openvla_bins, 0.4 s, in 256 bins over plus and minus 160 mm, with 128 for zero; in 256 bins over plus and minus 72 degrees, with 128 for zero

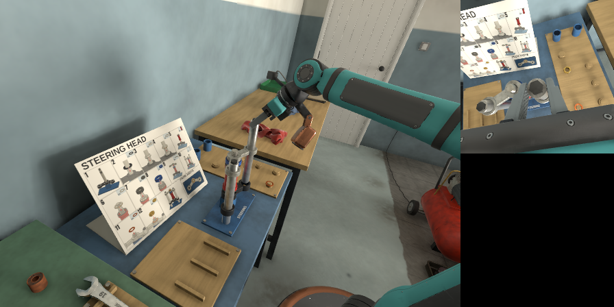R 85 -104 777, -63 46 62, 45 -43 78, 29. Camera 642, 11 -85 -52

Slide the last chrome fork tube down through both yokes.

124 161 149 128 128 128 0
